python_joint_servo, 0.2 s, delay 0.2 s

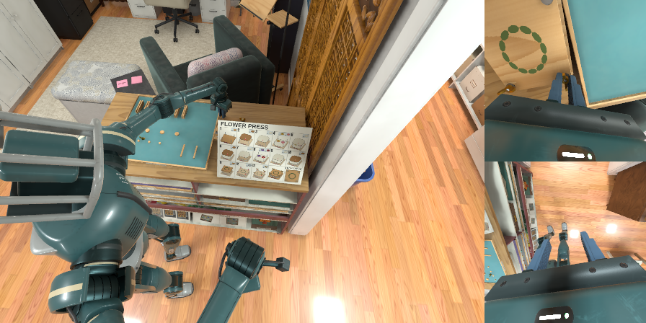R joints 133 51 -112 103 -62 96 49, 421 -245 1243, 0 0 -100, -1 -100 0, 58. L joints 56 55 -45 40 66 -85 19, 486 599 932, 0 0 -100, -65 76 0, 13. Torso joints 496. Base. Camera 388 -328 1952, 12 51 -85, 98 -21 1
right.servo_j([2.317, 0.883, -1.958, 1.794, -1.082, 1.674, 0.858])
right.gripper.move(0.058)
left.servo_j([0.969, 0.955, -0.791, 0.696, 1.159, -1.482, 0.334])
left.gripper.move(0.013)
torso.move(0.496)
base.move(0.000, 0.000, 0.000)

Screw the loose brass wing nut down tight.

left.servo_j([0.997, 0.967, -0.870, 0.693, 1.211, -1.465, -0.553])
left.gripper.move(0.016)
